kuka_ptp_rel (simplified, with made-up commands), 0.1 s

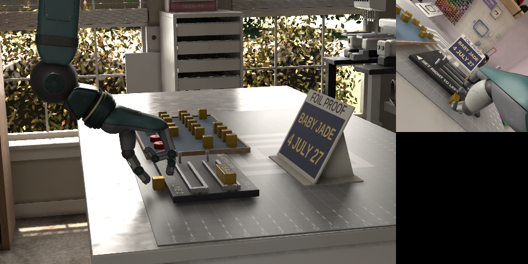R joints 89 77 110 -60 0, 82 -493 34, 0 -26 -97, 1 -97 26, 16, tips 15 25 125, 15 68 126, 6 44 74. Torso joints 969. Base. Camera -1014 -362 348, 96 -18 -22, -19 -98 -2

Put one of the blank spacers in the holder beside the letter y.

PTP_REL {A1 0.05, A2 0.31, A3 -0.34, A4 0.04, A5 -0.02}
GRIP(7.1)
SET_thumb({thumb_x 0.0, thumb_y 2.5, thumb_z 0.0})
SET_index({index_x 0.0, index_y -3.1, index_z 0.0})
